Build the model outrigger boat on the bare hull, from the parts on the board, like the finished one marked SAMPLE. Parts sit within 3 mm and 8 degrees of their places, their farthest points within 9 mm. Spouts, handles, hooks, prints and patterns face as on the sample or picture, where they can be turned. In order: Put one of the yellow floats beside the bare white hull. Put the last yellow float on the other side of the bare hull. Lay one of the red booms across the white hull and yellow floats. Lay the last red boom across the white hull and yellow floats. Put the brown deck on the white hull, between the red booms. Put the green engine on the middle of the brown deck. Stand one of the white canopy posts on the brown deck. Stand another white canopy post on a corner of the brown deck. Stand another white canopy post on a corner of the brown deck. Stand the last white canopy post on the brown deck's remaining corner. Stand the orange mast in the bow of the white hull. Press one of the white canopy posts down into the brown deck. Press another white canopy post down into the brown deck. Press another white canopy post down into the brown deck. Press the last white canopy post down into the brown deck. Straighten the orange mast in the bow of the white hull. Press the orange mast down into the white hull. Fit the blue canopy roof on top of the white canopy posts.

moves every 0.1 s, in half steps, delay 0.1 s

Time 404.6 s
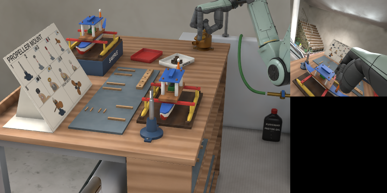C525 R547637671468591473405467501000t527553597i523558649m508552590r486548580e618656635

Rt493451548i497557500
Rt495440528
Rt498459507i500530494
Rt499481498
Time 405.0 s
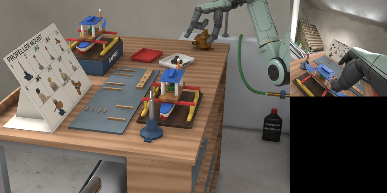C525 R547637671468591473405467501054t520508650i520611652m508552590r486548580e618656635

Rt499492498
hold
hold
hold
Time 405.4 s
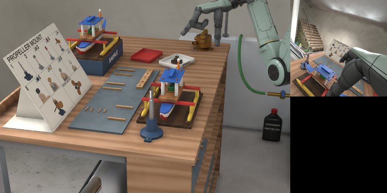C525 R547637671468591473405467501080t519488648i520621650m508552590r486548580e618656635

hold
hold
hold
hold
